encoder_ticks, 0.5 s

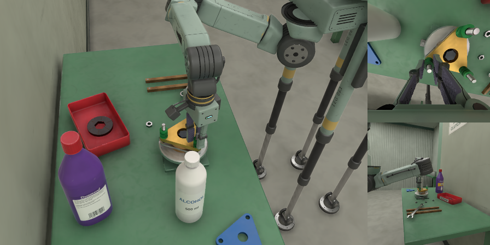R joints 30 107 -76 110 -69 97 76, 614 210 112, 0 0 -100, 13 -99 0, 20. Torso joints 511. Base. Camera 847 765 816, -22 -64 -73, -95 31 2
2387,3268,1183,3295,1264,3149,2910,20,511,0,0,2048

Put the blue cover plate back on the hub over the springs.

2379,3289,1221,3263,1293,3186,2904,65,512,0,0,2048
